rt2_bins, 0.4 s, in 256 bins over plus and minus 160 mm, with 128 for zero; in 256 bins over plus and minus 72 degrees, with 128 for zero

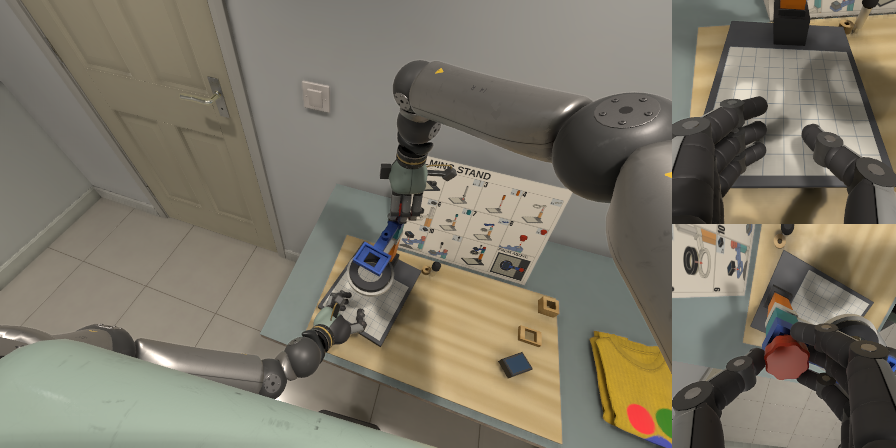R 621 -10 1053, -3 -3 -100, -97 -22 4, 32, tips 0 -23 144, 23 15 145, 0 26 147, -23 17 145. L 450 59 817, 77 -30 -56, -36 -93 -1, 30, tips 0 25 144, 23 -23 147, 0 -23 147, -23 -23 146. Base. Camera 123 20 1633, 58 15 -80, 25 -97 0

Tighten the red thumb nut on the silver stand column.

0 128 127 127 130 128 44 221 128 129 128 128 128 128 128 127 127 128 127 128 128 128 128 128 128 128 194 128 128 128 128 128 128 128 128 128 128 128 128 128 128 128
